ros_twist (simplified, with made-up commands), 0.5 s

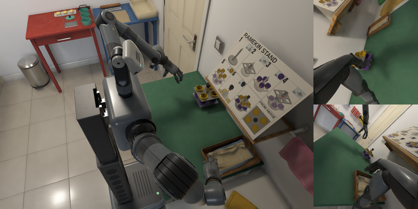R 341 -313 172, 21 18 -96, 39 89 25, 96, tips 17 -13 122, 29 102 125, 6 107 125, -18 107 121. L 408 363 182, 14 14 -98, -69 72 1, 96, tips 17 13 121, 29 -102 125, 6 -107 124, -18 -107 121. Base. Camera 5 -607 1148, 18 62 -77, 95 -30 -1

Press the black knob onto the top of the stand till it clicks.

finished: true
